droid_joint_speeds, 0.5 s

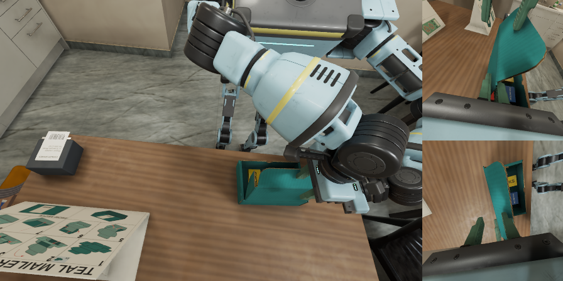R joints 141 -1 -113 59 -57 85 -36, 571 13 1053, 0 -1 -100, -100 0 0, 39. L joints 103 41 -84 86 134 -51 -67, 562 73 961, -1 -86 -50, -100 1 0, 8. Torso joints 412. Base. Camera 705 -225 1497, -48 2 -87, -3 100 4

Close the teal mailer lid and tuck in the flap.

[0.12, 0.11, -0.15, 0.55, -0.18, -0.44, 0.35, 0.64, 0.01, 0.00, 0.00, 0.01, 0.00, 0.00, 0.01, 0.95, -0.002, 0.000, 0.000, 0.000]
